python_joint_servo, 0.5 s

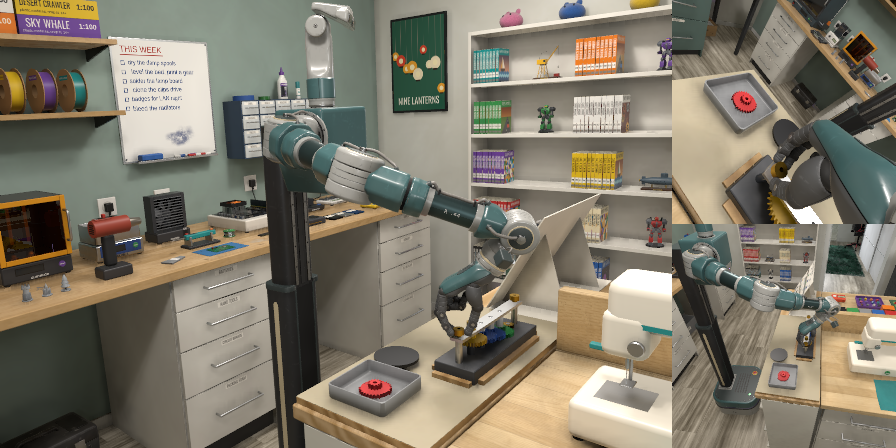R joints 80 28 -104 57 100 -106 -168, 542 -228 115, -1 0 -100, -96 -29 1, 17, tips 15 30 125, 24 62 125, 7 61 126, -10 40 66, -22 39 59. Torso joints 839. Base. Camera 990 -1192 550, -59 78 -20, 80 60 -5
arm.servo_j([1.397, 0.491, -1.813, 0.986, 1.753, -1.857, -2.934])
arm.gripper.move(0.017)
arm.move_thumb(0.015, 0.030, 0.125)
arm.move_index(0.024, 0.062, 0.125)
arm.move_middle(0.007, 0.061, 0.126)
arm.move_ring(-0.010, 0.040, 0.066)
arm.move_little(-0.022, 0.039, 0.059)
torso.move(0.839)
base.move(0.000, 0.000, 0.000)

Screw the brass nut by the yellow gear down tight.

arm.servo_j([1.362, 0.534, -1.738, 0.896, 1.927, -1.807, -2.606])
arm.gripper.move(0.000)
arm.move_thumb(0.017, 0.050, 0.117)
arm.move_index(0.022, 0.052, 0.122)
arm.move_middle(0.005, 0.051, 0.121)
arm.move_ring(-0.010, 0.040, 0.061)
arm.move_little(-0.020, 0.040, 0.055)
